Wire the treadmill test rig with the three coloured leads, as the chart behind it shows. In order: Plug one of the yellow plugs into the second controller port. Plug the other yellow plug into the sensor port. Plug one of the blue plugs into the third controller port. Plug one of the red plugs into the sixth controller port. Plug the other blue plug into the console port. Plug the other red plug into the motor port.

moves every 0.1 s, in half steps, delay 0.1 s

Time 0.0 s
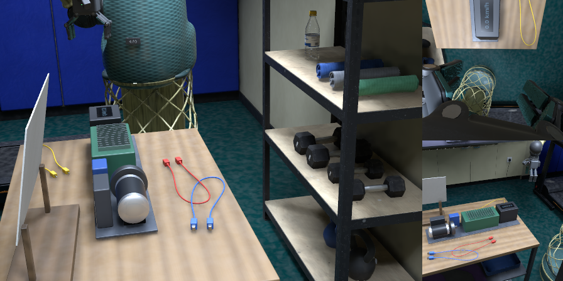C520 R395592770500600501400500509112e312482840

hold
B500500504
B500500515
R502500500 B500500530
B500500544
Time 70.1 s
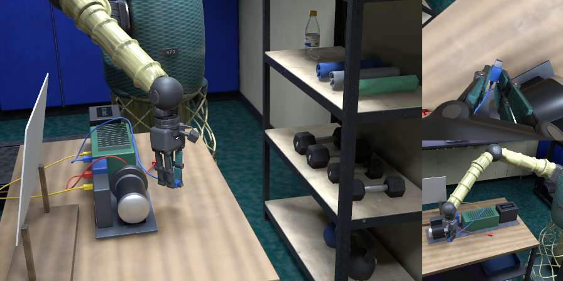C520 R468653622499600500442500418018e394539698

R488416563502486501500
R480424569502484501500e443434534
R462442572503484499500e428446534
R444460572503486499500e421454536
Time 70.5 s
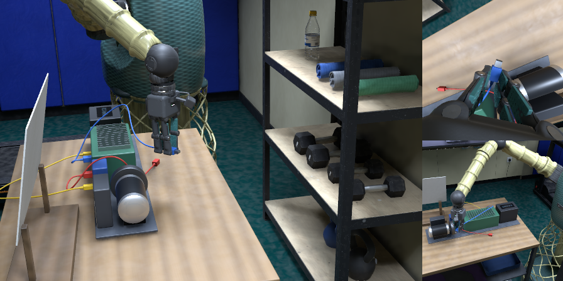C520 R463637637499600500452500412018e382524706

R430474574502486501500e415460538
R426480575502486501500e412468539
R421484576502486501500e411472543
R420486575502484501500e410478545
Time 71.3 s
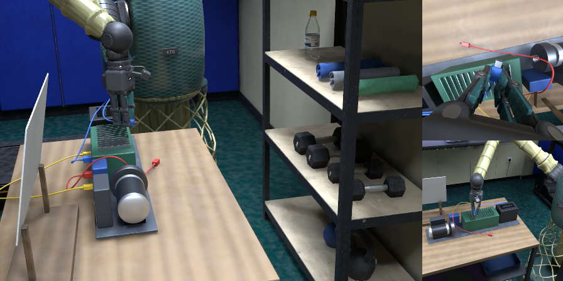C520 R430630668500600500473500404018e342513726

R404506551501486503500
R401510546502486501500
R399510546502484501500e402532559
R399510546501484503500e400538563
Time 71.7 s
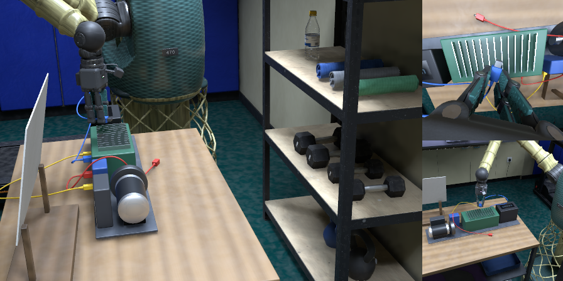C520 R409631678501600500484500401018e320519739

R401516546501486503500e405544567
R407524548501486503500e410552566
R420540552501486503500e421558557
R432558554501486503500e432560550
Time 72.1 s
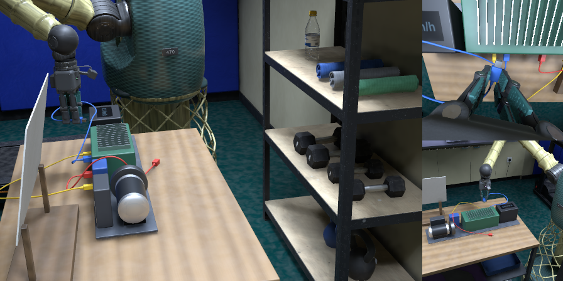C520 R389636689501600500495500400018e300530753

R442570557501484503500e442564544
R452572560501484503500e444566543
R466568569499486502500
R480560576500486500500
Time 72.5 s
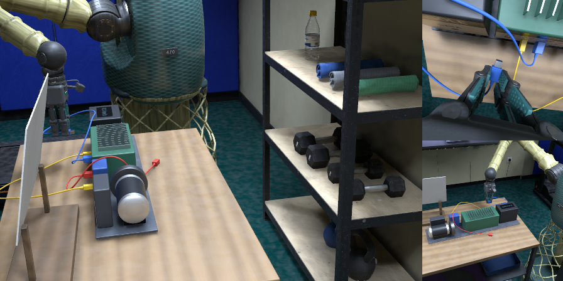C520 R379651702500600500506500400018e288544763

R497544575502486501500e477528526
R509528570501486503500e499488508
R513516557501488503500e521448494
R513508544500490500490e530436491
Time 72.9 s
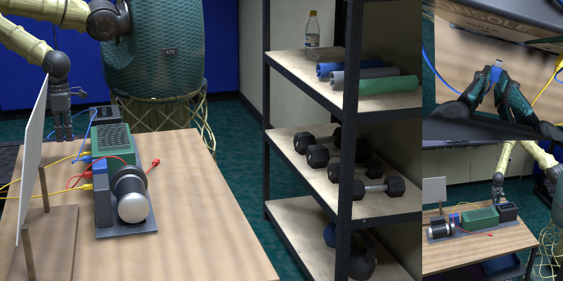C520 R379658716499600500516500401018e287543766

R508504528501494498500e527446494
R503500511e521466494
Re512484495
hold
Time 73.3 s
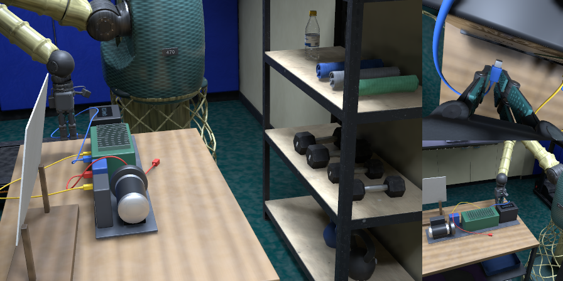C520 R380659720500600501519501402018e291534765

R502498501500498500500
hold
hold
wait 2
R506502506
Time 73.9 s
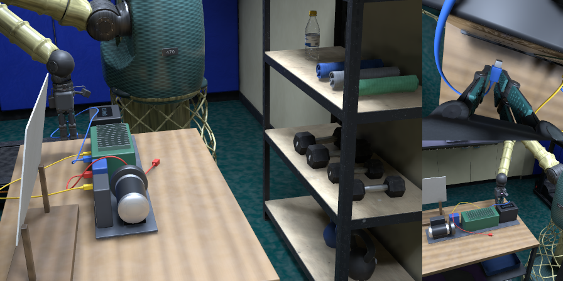C520 R380659720500600501520501402018e291534765

R513506511
R522510515
R527510519e507512477
R527506515e506512481
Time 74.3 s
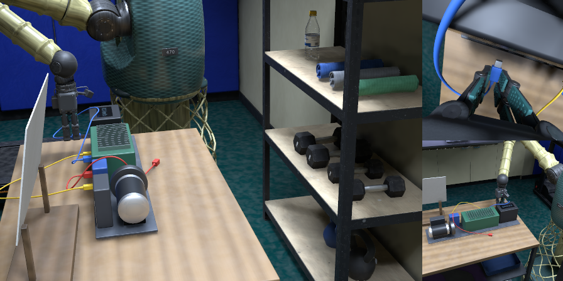C520 R384660722500600501520501402018e293535761

R520502509e507506483
R515500505e506502487
R514498502e506500489
R511498504e504502493
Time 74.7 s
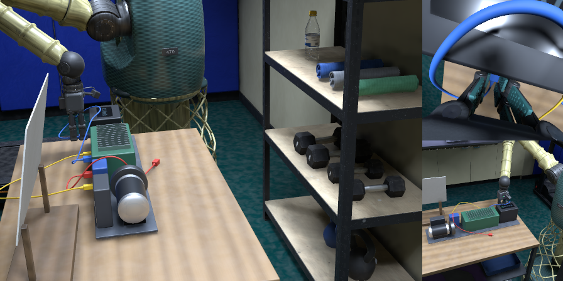C520 R387661724500600501520501402018e294536757

R508498502
hold
hold
hold
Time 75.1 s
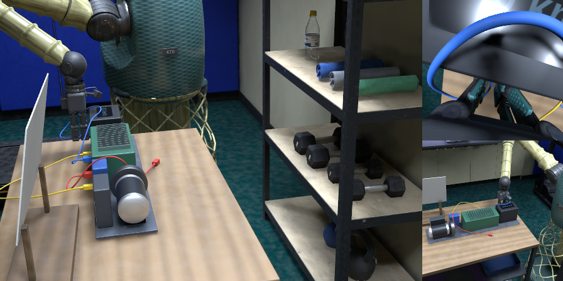C520 R388661724500600501520501402018e295536757

R508498502
R514498502
R516498503
R516498503
R515498505
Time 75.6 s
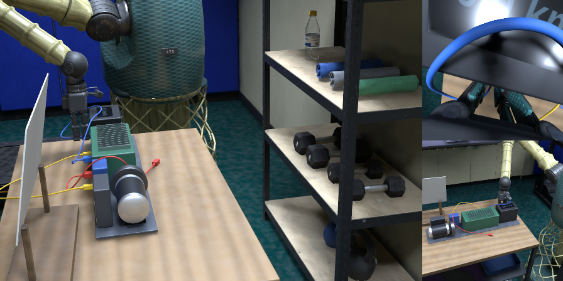C520 R390661725499600501520501402018e297535755

R511498504
R511498504
hold
R508498502
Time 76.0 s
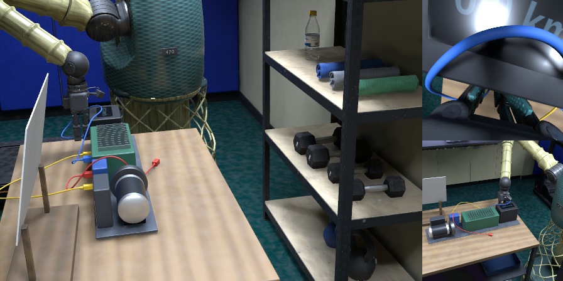C520 R390661725499600501520501402018e297535754

R504498501501500498500
R502498501
R498498499
hold
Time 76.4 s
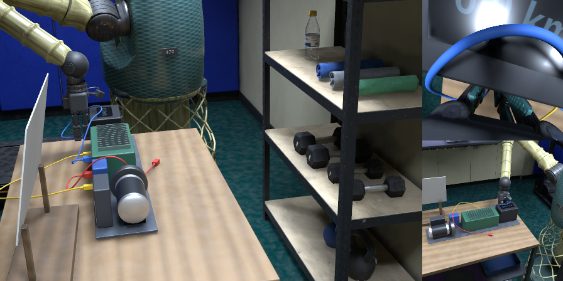C520 R390661725500600501520501402018e296535755

R498498499
hold
hold
R498498499500500500510
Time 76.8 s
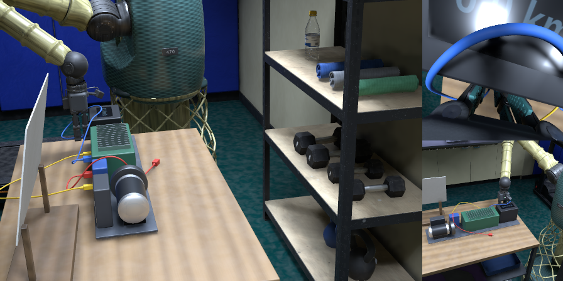C520 R390661725500600501520501402018e296535755

hold
hold
hold
R502498501
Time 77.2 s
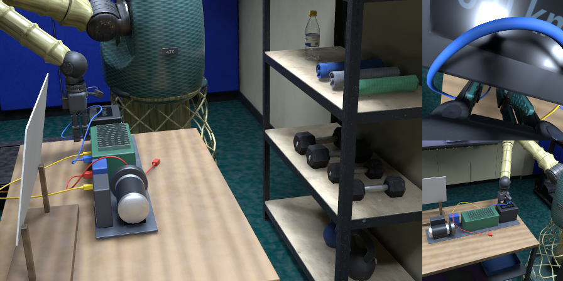C520 R389661725501600501520501402028e295535756

hold
hold
hold
R500494500e496502505
R496486499e494498513
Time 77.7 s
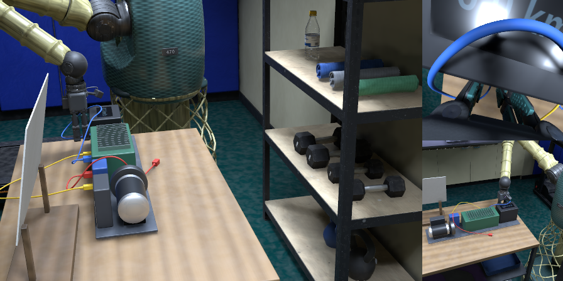C520 R389661724500600501520501402028e295535756

R491466495500498500500e493486527
R489446488499494502500e493476536
R489428474499484504500e497468537
R492418460499476504500e503462530
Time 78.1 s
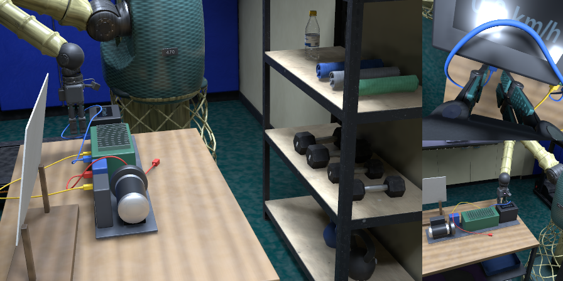C520 R387650721500600500526500403028e293531764

R499418445501472504500e513464512
R507420433501470504500e520466496
R517428428499470504500e531466482
R527434427497470503500e538464472
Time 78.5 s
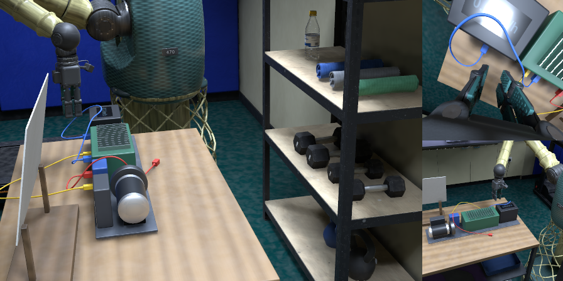C520 R388633708497600500546501411028e297523764

R545450437497470503500e552462456
R568466446497470503500e567460441
R585484456497470503500e581460431
R598496462497470503500e591462426
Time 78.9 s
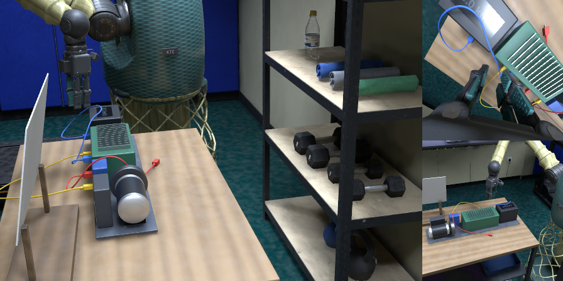C520 R401625695495600497565501424028e312514752

R603500467496470501500e594468429
R606504471496468501500e593476433
R605510479496468501500e592484435
R607520488496470501522e593490439
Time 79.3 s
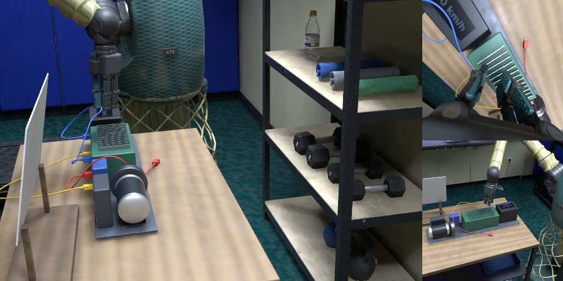C520 R424626689493600493581501441028e333508737

R605524493496470499500e593494444
R605528500496470499500e592498447
R598534502496470499500e590504449
R585544502496470501500e580514452
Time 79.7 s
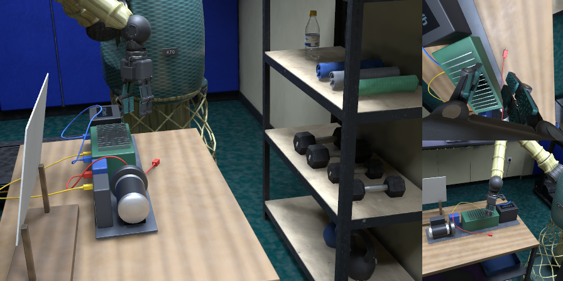C520 R446632688494599490592501461050e354507724

R557562499494468498500
R528580498494470498500
R504580499496474499500e521536467
R494570498498480499500e507536473
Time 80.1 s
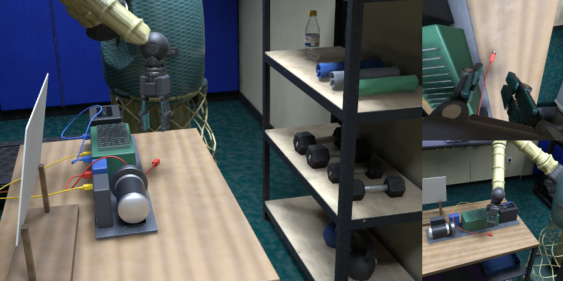C520 R454647688497599486598501482050e365513716

R494544500498488499500
R496518501498494499500
R499504502
hold
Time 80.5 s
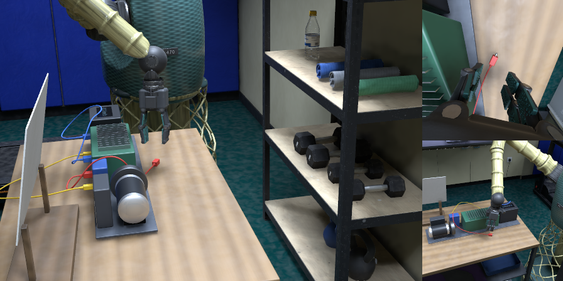C520 R453653687498599485599500488050e366516714

hold
hold
hold
Re524476510
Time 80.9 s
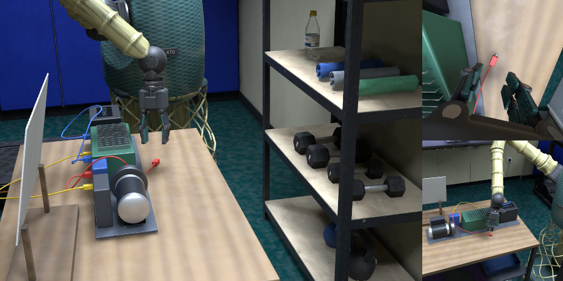C520 R453653687498599485599500488050e366516714

Re555450519
Re566442525
Re567444526
Re569448528
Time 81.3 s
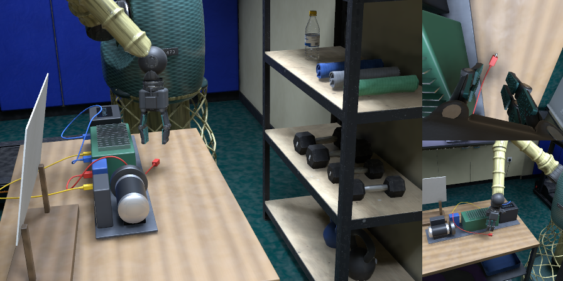C520 R453653687498599485599500487050e378505718

Re573452529
Re573458529
R504498501e571462529
Re569466528
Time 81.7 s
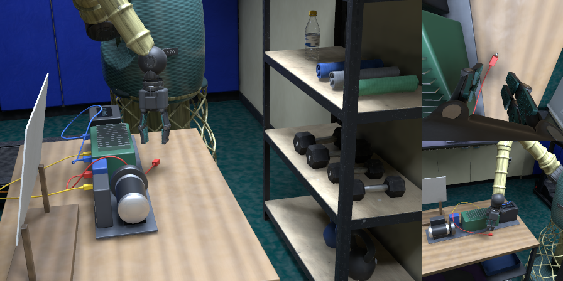C520 R453653687498599485599500487050e394496725

Re567470527
R499500502e563476526
R499500502500498500500e559480527
Re555482524
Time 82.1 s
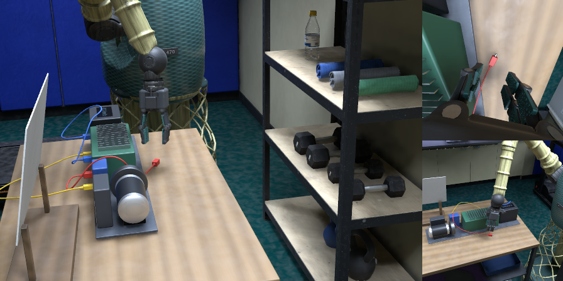C520 R453653687498599485599500487050e408490730

Re550486522
R502498501e535492515
Re515496507
hold
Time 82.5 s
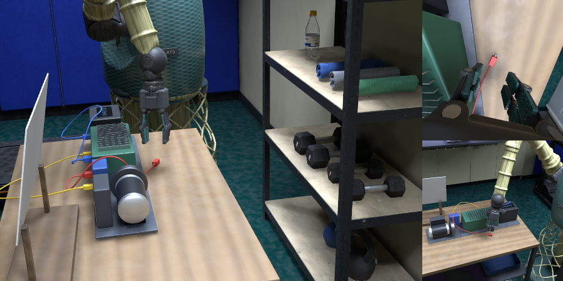C520 R453653687498599485599500488050e415488734

hold
hold
hold
R499512497500500500481
R495526494
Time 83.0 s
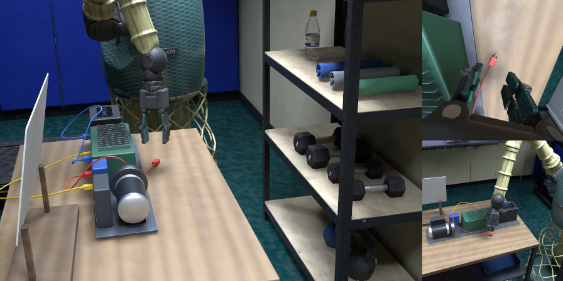C520 R453653687498599485599500488050e416489733

R493546489500502500500
R493560487
R496562492
R499554497
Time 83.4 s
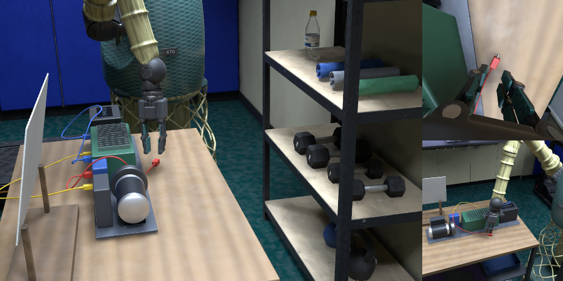C520 R451664685498599485599500487031e424497727

R498542499500500500500
R500528500
R500516500
hold
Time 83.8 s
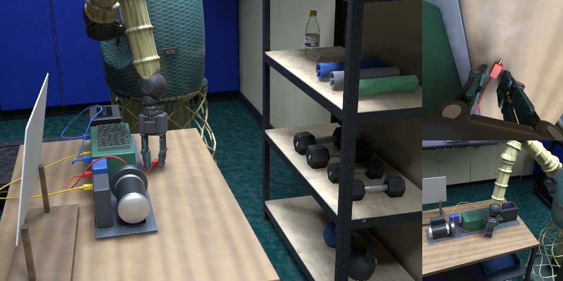C520 R451671685498599485599500487031e429501725

R500508500500500500490
R500508500500500500490
R500508500500500500490
R502508501498500499490
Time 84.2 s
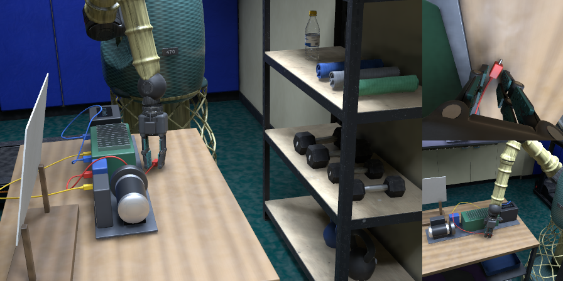C520 R451672685498599486599500487021e427501724

hold
hold
hold
R500508500
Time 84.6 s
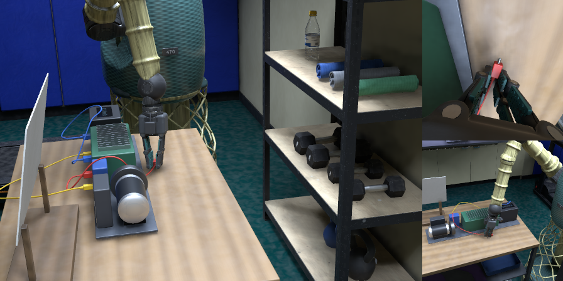C520 R451672685498599485599500487015e429501725

hold
hold
R502502501499502502500
R502492501497506501500
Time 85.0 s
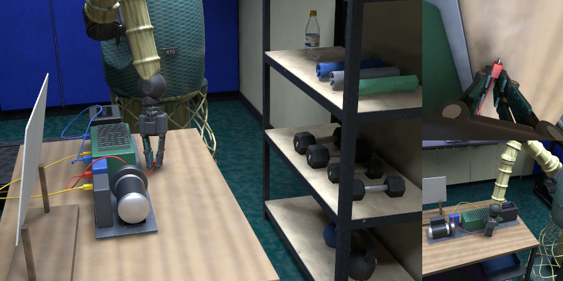C520 R451672685497599485599500486015e429501725

R504468499496514501500
R505442497493522502500
R504418493491526501500
R500404487491528503500
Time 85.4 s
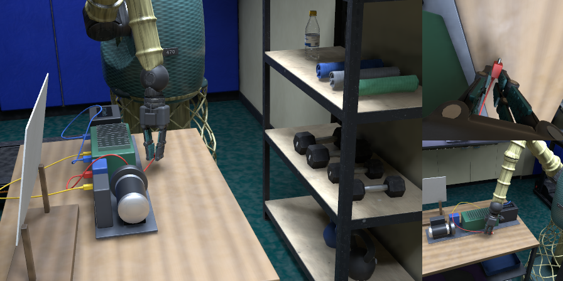C520 R452660684494598481596500472015e432493734

R496402472492528504500
R494410454492530504500
R488424431492530504500
R485434414492530506500
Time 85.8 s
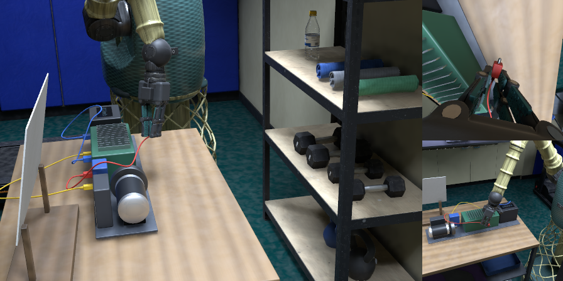C520 R450641674487596477587500451015e425483742

R484446405492530506500
R481456402492530506500
R476474398491528508500
R473490395491528508500
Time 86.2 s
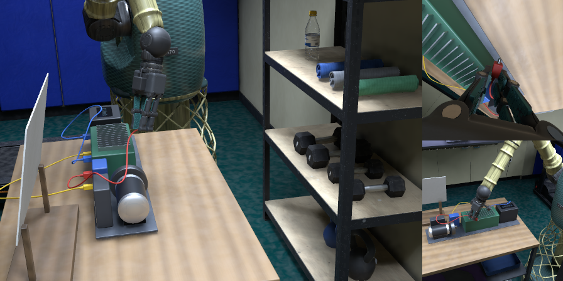C520 R446631653477594476574501433015e424487738

R471498392491528508500
R469500392491530508500
R467502393493530508500
R464502394493528508500
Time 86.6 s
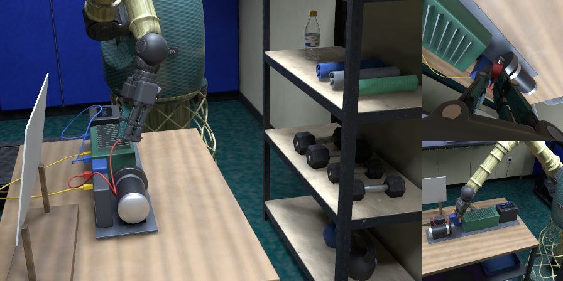C520 R439631629467592479557502418015e428499727

R457504398493528510500
R444504407493528510500
R430502415493528510500
R420502420495528509500
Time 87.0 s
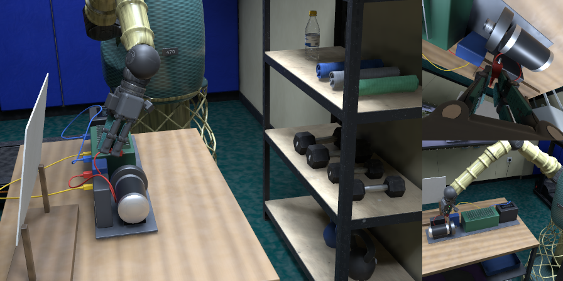C520 R427631609457589484538501407015e429513715

R420508427495528509500
R426516435496524507500
R446530451497516503500
R463542470499510497500
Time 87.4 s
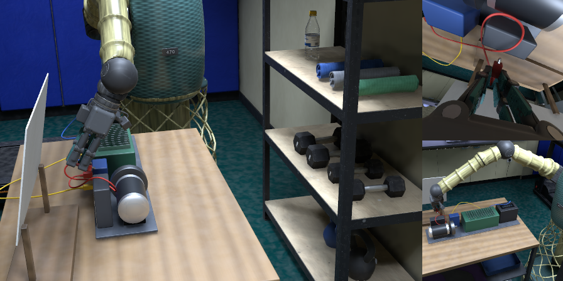C520 R412635595451587491521501402015e424529705

R478554483501504492500
R487560489501500490500
R490562497502500488500
R494556498502500486500
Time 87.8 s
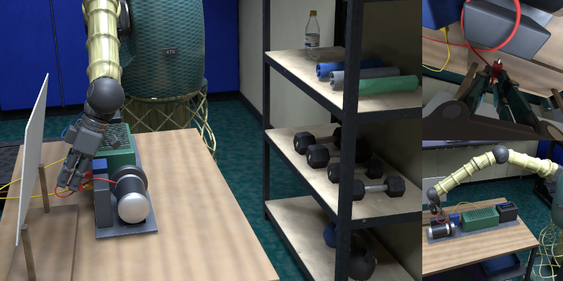C520 R409648592457590493519501402015e419538700

R496546501502500488500
R496536501501500490490
R499522502
R500510500
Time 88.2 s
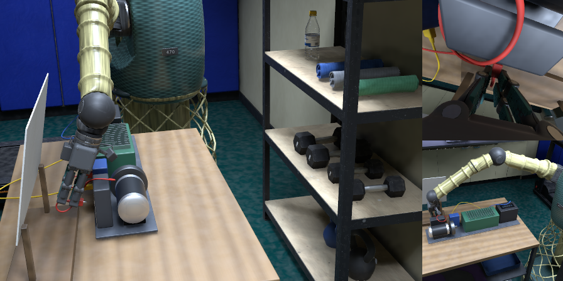C520 R408656592463593494518501402015e414542698

hold
hold
hold
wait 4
R505504506501500496500
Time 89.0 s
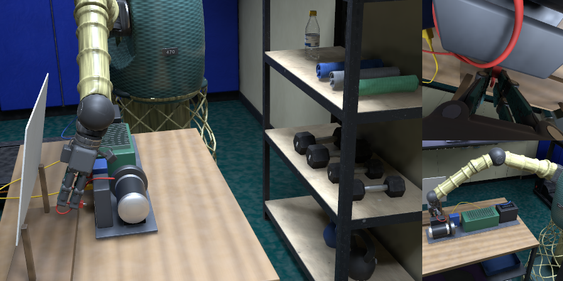C520 R408656592463593494519501402015e414542698

R508510509501500490500
R510516514503500484500
R512518514504500480500
R513516511504500480500
